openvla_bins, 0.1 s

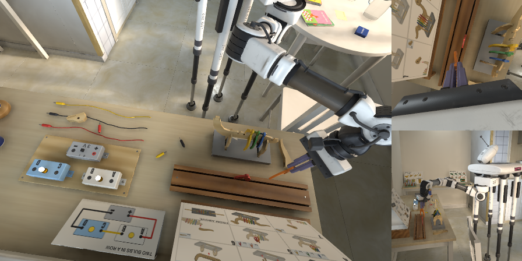R 289 109 523, -39 53 75, -33 -84 42, 5. Base. Camera 1432, 8 -47 -88

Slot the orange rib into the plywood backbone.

123 121 125 129 121 115 0 128 128 128
